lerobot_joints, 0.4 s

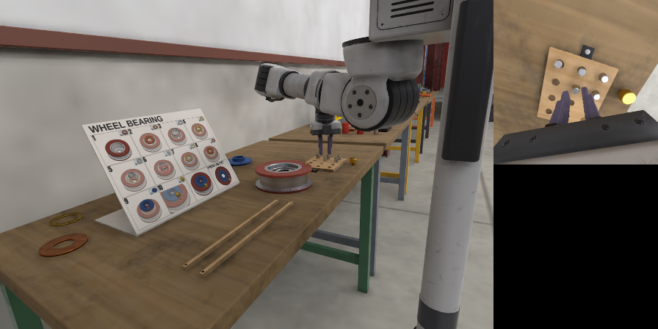R joints 22 100 103 81 79 78 -41, 531 -522 52, 1 -1 -100, -86 -50 0, 23. Torso joints 624. Base. Camera 127 597 324, 56 -79 -25, -82 -56 -7
{"j1.pos": 21.7, "j2.pos": 99.7, "j3.pos": 103.0, "j4.pos": 81.0, "j5.pos": 79.0, "j6.pos": 78.3, "j7.pos": -40.8, "grip.pos": 21, "t1.pos": 624.4, "forward.pos": 0.0, "left.pos": 0.0, "turn_left.pos": 0.0}

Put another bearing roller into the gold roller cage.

{"j1.pos": 21.7, "j2.pos": 99.0, "j3.pos": 103.6, "j4.pos": 81.0, "j5.pos": 79.7, "j6.pos": 77.5, "j7.pos": -41.0, "grip.pos": 21, "t1.pos": 624.3, "forward.pos": 0.0, "left.pos": -0.2, "turn_left.pos": 0.0}
